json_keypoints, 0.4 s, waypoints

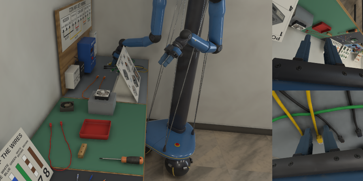R 163 -581 18, 15 -34 -93, 92 40 0, 28. L 426 122 298, 68 -18 -71, 26 96 0, 34. Base. Camera 1576 883 805, -68 -57 -46, -66 75 6
{"right": {"points": [145.5, -539.9, 128.9, 141.5, -590.8, 17.7, 185.1, -571.7, 17.6]}, "left": {"points": [344.1, 143.6, 383.4, 432.8, 147.4, 298.3, 418.7, 95.7, 298.2]}, "base": [0.0, 0.0, 0.000]}

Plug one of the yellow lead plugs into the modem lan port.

{"right": {"points": [156.5, -567.8, 129.8, 150.4, -614.3, 16.8, 194.1, -595.2, 16.7]}, "left": {"points": [344.2, 143.3, 383.3, 432.9, 147.2, 298.3, 418.8, 95.4, 298.1]}, "base": [0.0, 0.1, 0.000]}
